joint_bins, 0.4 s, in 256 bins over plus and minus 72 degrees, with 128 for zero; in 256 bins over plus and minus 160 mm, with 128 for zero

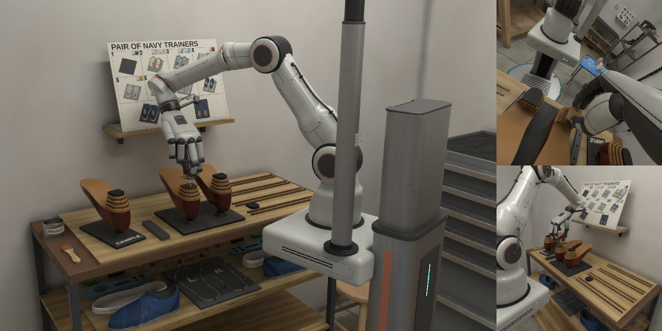R joints -12 31 81 -27 125 163, 526 141 202, 0 -1 -100, -96 29 0, 24, tips 21 47 176, 33 90 178, 9 96 178, -15 61 80, -31 59 72. Torso joints 530. Base. Camera -713 1256 717, 63 -72 -29, -75 -66 0

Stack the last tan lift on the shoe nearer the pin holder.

129 129 130 131 124 129 18 128 128 128 128 128 128 128 128 128 128 128 128 128 128 128 128 128 128 128
